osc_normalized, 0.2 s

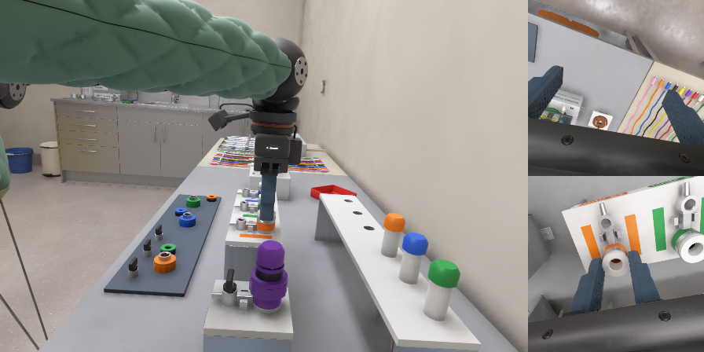R 782 -309 153, 1 0 -100, 13 99 0, 28. L 556 416 368, 0 0 -100, 0 100 0, 110. Base. Camera 701 -782 335, 15 95 -26, 99 -13 7

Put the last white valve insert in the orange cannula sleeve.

[0.002, -0.006, 0.044, 0.008, 0.002, 0.001, 0.04, 0.002, 0.000, -0.001, 0.000, 0.000, 0.000, -1.00, 0.000, 0.000, 0.000]
